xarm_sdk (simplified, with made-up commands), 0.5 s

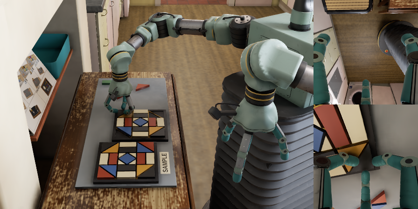R 453 -429 779, 0 1 -100, 28 -96 -1, 29, tips 0 -23 132, 19 11 133, -19 11 133. L 466 275 1052, 0 0 -100, 0 -100 0, 142, tips 0 82 147, 71 -41 147, -71 -41 147. Base. Camera 1002 745 1600, -44 -73 -52, -86 51 1
right.set_servo_cartesian([453.3, -429.4, 779.3, -179.6, -0.2, 16.3])
right.set_gripper_position(171)
right.move_thumb(0.0, -23.1, 132.5)
right.move_index(19.2, 11.0, 133.1)
right.move_middle(-18.9, 10.6, 133.0)
left.set_servo_cartesian([465.8, 274.8, 1052.4, 180.0, 0.1, 0.0])
left.set_gripper_position(850)
left.move_thumb(0.0, 82.0, 146.6)
left.move_index(71.1, -41.0, 146.5)
left.move_middle(-71.1, -41.0, 146.5)
base.move(0.0, 0.0, 0.0)

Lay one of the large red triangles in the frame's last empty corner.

right.set_servo_cartesian([452.5, -429.7, 783.9, -179.6, -0.2, 16.2])
right.set_gripper_position(209)
right.move_thumb(0.0, -25.4, 132.5)
right.move_index(22.4, 12.9, 133.1)
right.move_middle(-22.1, 12.5, 133.1)
left.set_servo_cartesian([465.6, 274.7, 1052.5, 180.0, 0.1, 0.0])
